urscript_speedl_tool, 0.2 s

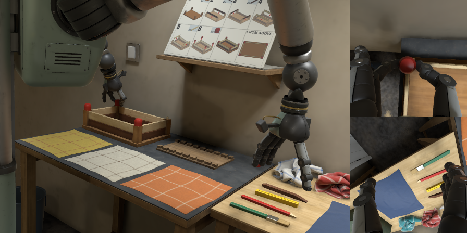R 290 312 824, 0 100 0, -47 0 88, 126, tips 0 -75 145, 23 74 147, 0 74 147, -23 74 147. L -243 377 1740, 22 88 43, 79 10 -61, 23, tips 0 19 143, 23 -83 144, 0 -21 146, -23 -77 145. Base. Camera 480, 2 24 97, 100 -9 0

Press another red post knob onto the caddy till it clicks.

speedl(in_tool([-0.002, 0.001, 0.001, 0.00, 0.00, 0.00]), a=5) # right
rq_move(0) # right
set_thumb([0.000, 0.000, 0.000]) # right
set_index([0.000, 0.000, 0.000]) # right
set_middle([0.000, 0.000, 0.000]) # right
set_ring([0.000, 0.000, 0.000]) # right
speedl(in_tool([0.010, 0.000, -0.010, 0.00, 0.00, 0.00]), a=5) # left
rq_move(238) # left
set_thumb([0.000, 0.000, 0.000]) # left
set_index([0.000, 0.000, 0.000]) # left
set_middle([0.000, 0.000, 0.000]) # left
set_ring([0.000, 0.000, 0.000]) # left
set_base([0.000, 0.000, 0.00])
